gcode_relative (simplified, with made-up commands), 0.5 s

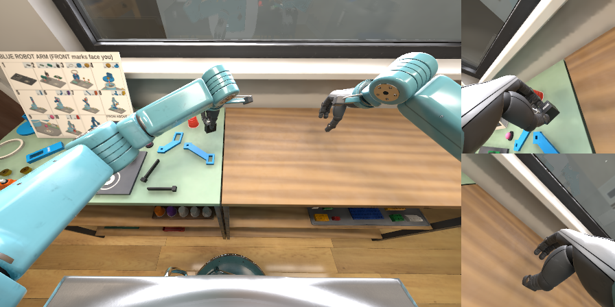R 565 -314 929, 0 0 -100, 99 -10 0, 49, tips 16 14 124, 21 79 126, 4 79 126. L 597 79 890, -5 11 -99, -89 -45 -1, 13, tips 16 -31 124, 19 -60 125, 4 -59 124. Base. Camera 175 0 1274, 59 0 -80, 1 -100 0

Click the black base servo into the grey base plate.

T1 G91 G1 X0.0 Y0.0 Z0.0 A0.0 B0.0 C0.0 S49.7
T2 G91 G1 X0.3 Y-0.2 Z0.1 A0.0 B0.0 C0.0 S0.0
M100 (base) -9.9 150.5 0.0
